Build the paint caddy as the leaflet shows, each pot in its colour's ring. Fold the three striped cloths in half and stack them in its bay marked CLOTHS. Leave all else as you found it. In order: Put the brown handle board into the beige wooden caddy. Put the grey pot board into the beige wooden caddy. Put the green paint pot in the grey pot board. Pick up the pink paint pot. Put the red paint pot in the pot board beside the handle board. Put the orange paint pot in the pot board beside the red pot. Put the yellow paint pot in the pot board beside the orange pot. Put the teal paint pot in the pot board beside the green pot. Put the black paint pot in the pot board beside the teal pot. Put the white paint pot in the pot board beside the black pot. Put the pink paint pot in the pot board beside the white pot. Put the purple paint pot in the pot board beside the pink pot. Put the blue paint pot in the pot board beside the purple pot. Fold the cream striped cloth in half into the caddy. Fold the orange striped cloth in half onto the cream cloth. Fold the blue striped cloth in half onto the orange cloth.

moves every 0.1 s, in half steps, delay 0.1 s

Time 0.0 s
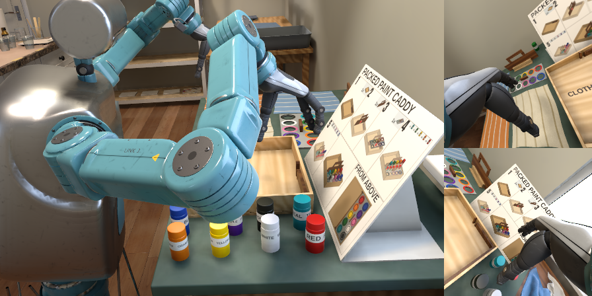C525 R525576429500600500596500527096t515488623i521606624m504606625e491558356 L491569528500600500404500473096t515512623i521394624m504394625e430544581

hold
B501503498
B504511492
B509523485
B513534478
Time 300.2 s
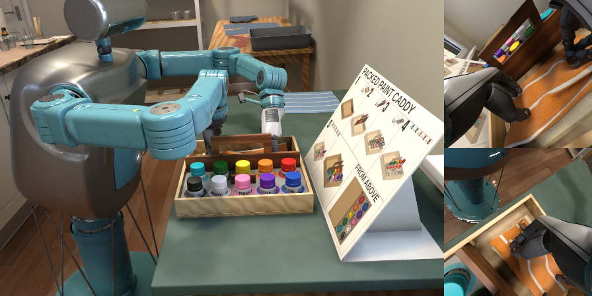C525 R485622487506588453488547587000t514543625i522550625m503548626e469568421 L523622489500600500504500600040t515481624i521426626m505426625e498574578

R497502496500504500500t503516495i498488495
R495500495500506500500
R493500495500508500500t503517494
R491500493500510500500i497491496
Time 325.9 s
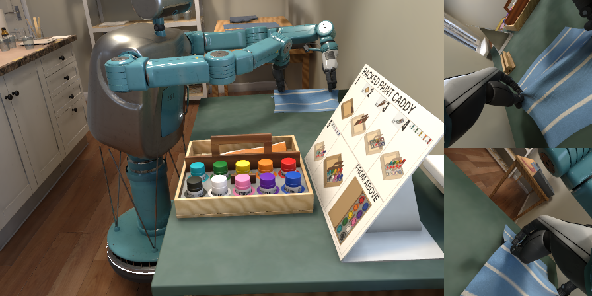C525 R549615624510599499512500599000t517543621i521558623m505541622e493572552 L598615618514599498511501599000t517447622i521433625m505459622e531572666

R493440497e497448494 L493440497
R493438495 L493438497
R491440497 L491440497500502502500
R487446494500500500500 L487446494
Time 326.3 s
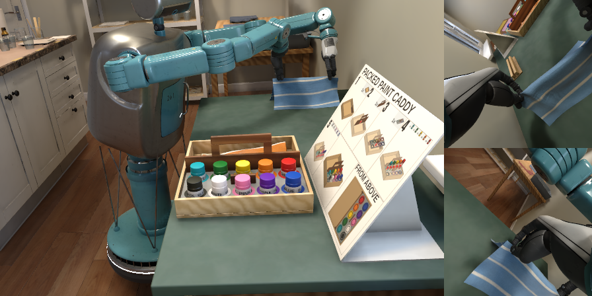C525 R548603623510599499512500599000t517543621i521558623m505541622e492563551 L596603618514599498511501599000t517447622i521433625m505459622e531566666

R480452491e494462477 L480452491
R470460489e490454465 L472460488
R461468484498502500500e491464457 L463468486500502500500e494488539
R454476479e489478449 L452476482
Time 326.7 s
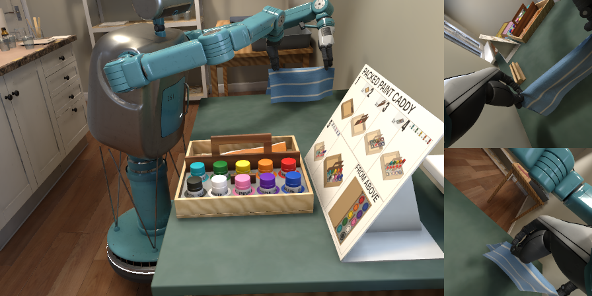C525 R544592621511599499512500599000t517543621i521558623m505541622e491555546 L592592616513599498512501599000t517447622i521433625m505459622e530562669

R447484476t499502499i500496499m500500501e489482445 L445484477
R445488477t500505498i500494498m500499500e486490441 L443488477t500493497i500506499
R443488475500502500500t500507497i499492498 L443488477500502502500t500490496i500508498m499500500
R441488475t500510496i499491497m500498499 L443488475t501487494i500510497m500501499
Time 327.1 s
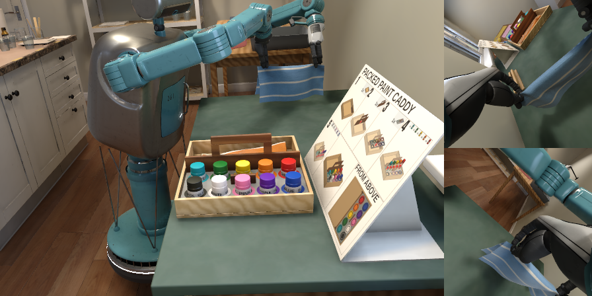C525 R531588616511599498513500599000t517544621i521558623m505540622e488551535 L580588611513599498513500599000t517447622i521433625m505459622e529561678

R441488475t500512494i499489496m500498498 L443488475t501485493i500512497m500502499
R441488475500500502500t501513493i500489495m500498498 L441488477t501487494i500511497m500501500
R443490477 L443488477500502502500t501484493i499513497m500501500
R450490480t501512494 L450490478t501482491i499514496m501501499
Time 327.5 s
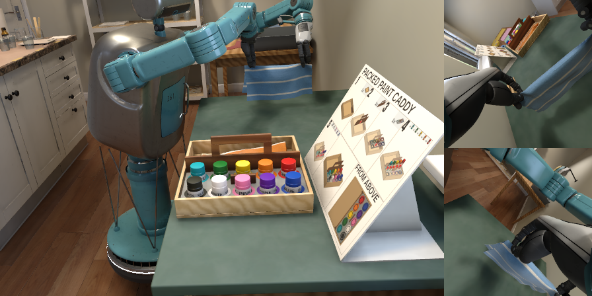C525 R519585610511599498514500599000t517545620i521557623m505539621e484548524 L567585605513599498514500599000t517446622i522433625m504460622e528560683

R459492483 L458492481t501484492
R471494487500502502500t500510496i499491497m500499500e485484482 L469494487t500492496i499509498m500499501
R480496491t499502499i499496498m499502501e487488484 L480496491t499495497i499507498m499498501
R489498496t498498501i499499500m499503502 L489498496
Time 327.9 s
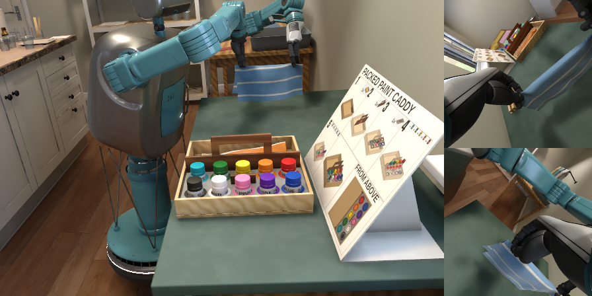C525 R511584607511599498514500599000t518545620i522557623m505539621e481545517 L560584602512599499514500599000t517446622i522433625m506460622e527559684

L498500498498502502500
Lt500494498e497494505
L500500500500500500500
hold
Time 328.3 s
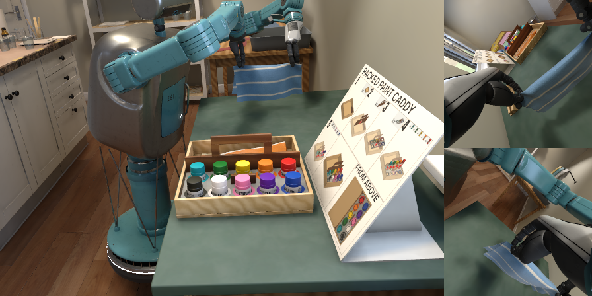C525 R510584607510599498515500599000t517544620i521558624m505540622e480544516 L559583601512599497515501599000t516446622i521433625m505460622e527559684

hold
hold
hold
hold
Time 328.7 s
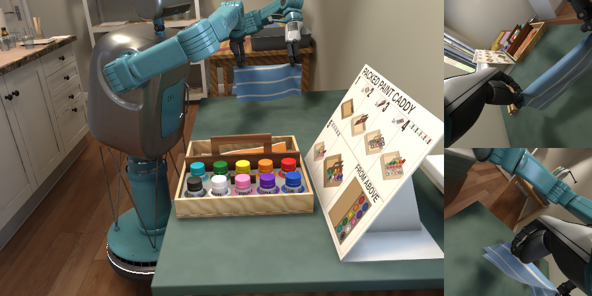C525 R510584607510599498515500599000t517543621i521558624m505540622e480544517 L559583601512599498515500599000t516446622i521432625m505459622e527558684

hold
hold
hold
hold
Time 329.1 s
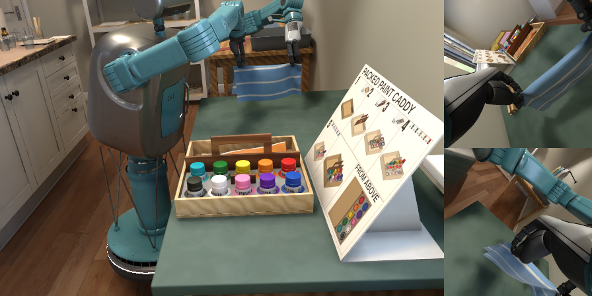C525 R510584607510599498515500599000t517543621i521558624m505540622e480544517 L558583601512599498515500599000t516446622i521432625m505459622e527558684

hold
hold
hold
hold
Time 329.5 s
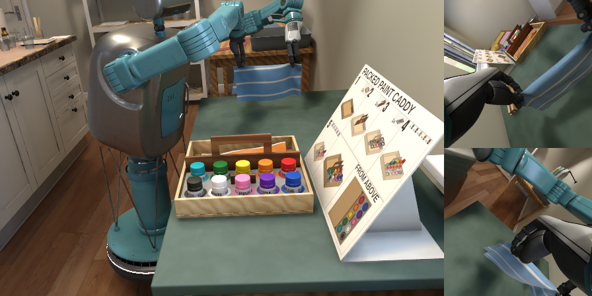C525 R510584607510599498515500599000t517543621i521558624m505540622e480544517 L558583601512599498515500599000t516446622i521432625m505459622e527558684

hold
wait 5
B500498500
B500492502
B500483504
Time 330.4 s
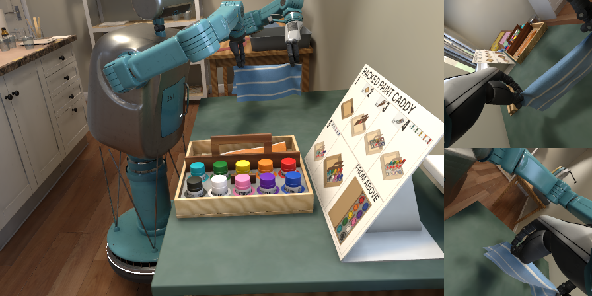C525 R510584606510599498515500599000t517543621i521558624m505540622e480544516 L558583601512599498515500599000t516446622i521432625m505459622e527558684

R499500496500500498500 B500473506
B500463507
B500454509
B500447511
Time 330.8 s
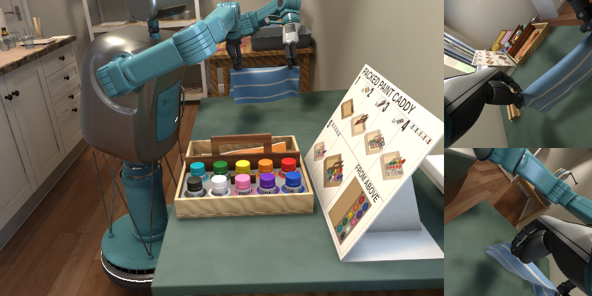C525 R506584596511599498513501599000t517543621i521558624m505540622e478544507 L554583591512599498513501599000t516446622i521432625m505459622e522558675

B500442513
L500500500 B500438513
B501435514
B501434514
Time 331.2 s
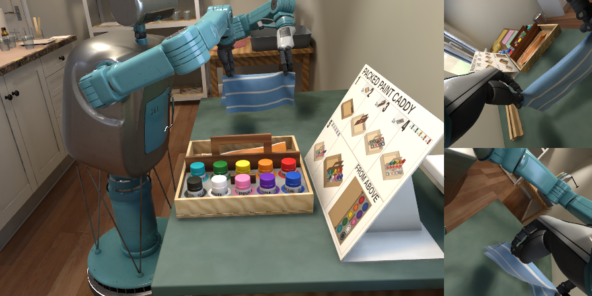C525 R498584574511599499509500600000t517543621i521558624m505540622e474544486 L547583572512599498509500600000t516446622i521432625m505459622e512559656

R500500500 B501434514
B500436514
B500439513
B500444512
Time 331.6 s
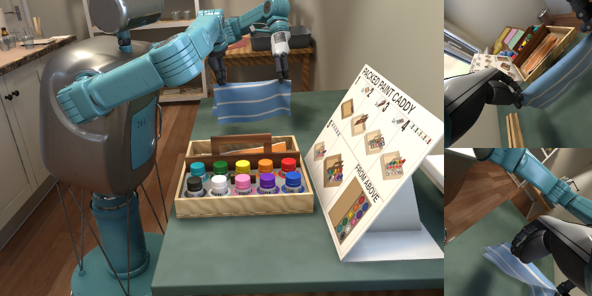C525 R491584550511599499504500600000t517543621i521558624m505540622e471544461 L540583550512599499504500600000t516446622i521432625m505459622e501559632

B500450511
B500458509
B500466507
B500476505
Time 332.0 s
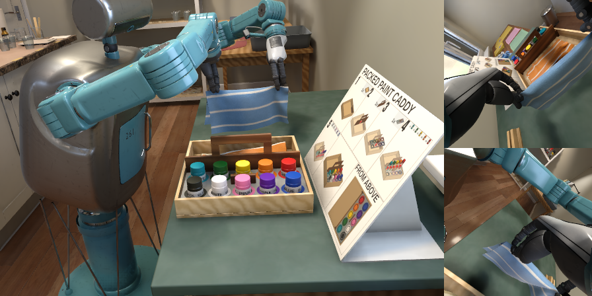C525 R487584534511599500501500600000t517543621i521558624m505540622e469544441 L536583536512599500502500600000t516446622i521432625m505459622e493559614

B500485503
hold
hold
hold
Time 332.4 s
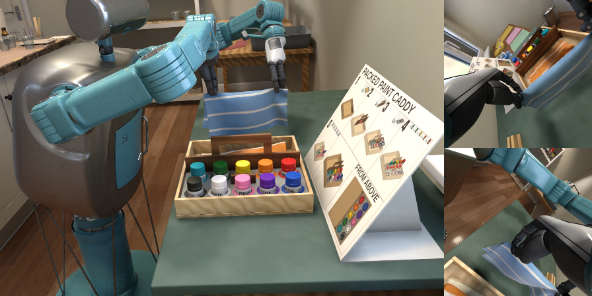C525 R485584528511599500500500600000t517543621i521558624m505540622e468544435 L534583530512599500501500600000t516446622i521432625m505459622e491558608

hold
hold
hold
hold
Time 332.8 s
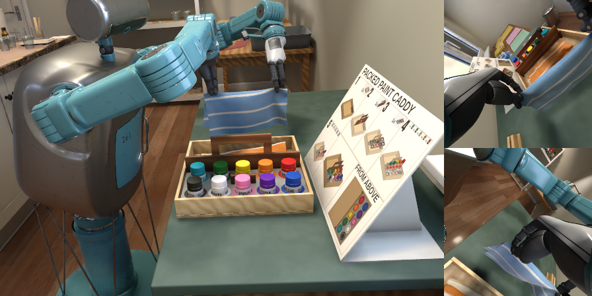C525 R485584529511599500500500600000t517543621i521558624m505540622e468544435 L534583530512599500501500600000t516446622i521432625m505459622e491558608

hold
hold
hold
hold
